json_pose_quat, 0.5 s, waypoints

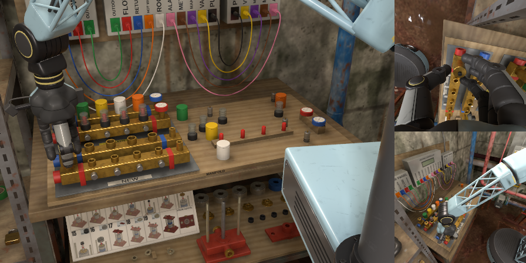R 558 644 114, 6 1 -100, 94 34 6, 41, tips 0 -33 176, 30 11 178, 0 31 178, -30 10 178. Camera -328 396 630, 88 -7 -48, -9 -100 -2
{"arm": {"position": [0.558, 0.644, 0.114], "rotation": [0.022, 0.574, 0.818, 0.021], "gripper": 0.041, "thumb": [0.000, -0.033, 0.176], "index": [0.030, 0.011, 0.178], "middle": [0.000, 0.031, 0.178], "ring": [-0.030, 0.010, 0.178]}}

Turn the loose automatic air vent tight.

{"arm": {"position": [0.557, 0.642, 0.114], "rotation": [0.007, 0.136, 0.991, 0.021], "gripper": 0.040, "thumb": [0.000, -0.033, 0.175]}}
